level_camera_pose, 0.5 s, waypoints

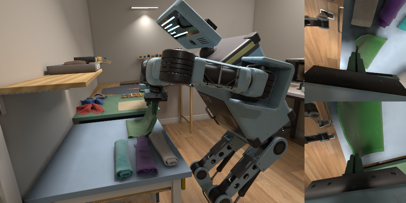R -36 283 1036, -7 100 -7, -98 -8 -19, 4. L -5 283 874, -12 96 23, -98 -8 -19, 3. Base. Camera 1162, -1 25 97, 100 5 0
R491571509493600493402492481004 L499571468488596523402492481003 B500500500

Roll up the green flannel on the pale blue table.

R496579510495600493402493481006 L504580469489597524402494481000
